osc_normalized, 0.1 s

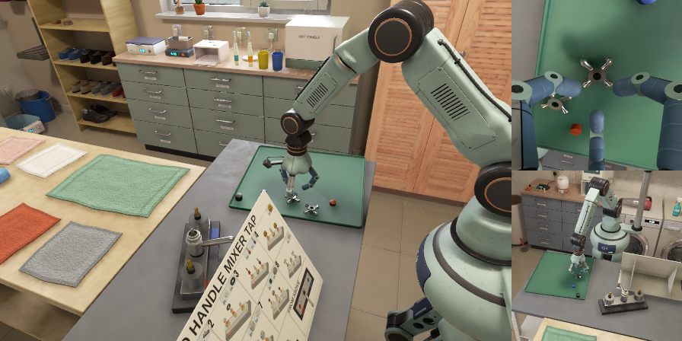R 474 -132 47, 0 0 -100, -4 -100 0, 40, tips 0 -28 132, 24 14 132, -24 14 132. Base. Camera 262 685 738, 32 -75 -59, -93 -36 -5

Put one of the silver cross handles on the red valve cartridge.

[-0.003, 0.000, -0.065, 0.000, 0.000, 0.000, 0.56, 0.000, 0.012, -0.007, -0.016, -0.014, -0.014, 0.018, -0.014, -0.014, 0.000, 0.000, 0.000]
